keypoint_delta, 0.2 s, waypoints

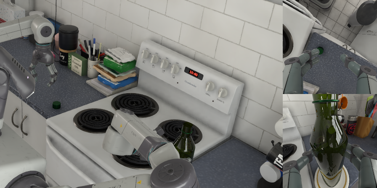R 221 799 1089, 92 31 25, 26 0 -97, 67, tips 0 -43 145, 12 41 146, -12 41 146. L -328 829 1569, 0 100 0, -94 0 33, 52, tips 0 35 145, 12 -34 147, -12 -34 147. Camera 964, 5 47 88, 99 -11 0

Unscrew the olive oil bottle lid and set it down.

R500501500504500486496501514t500510499i500493500m500493499 L500500500504500499496500501t500500500i500500500m500500500
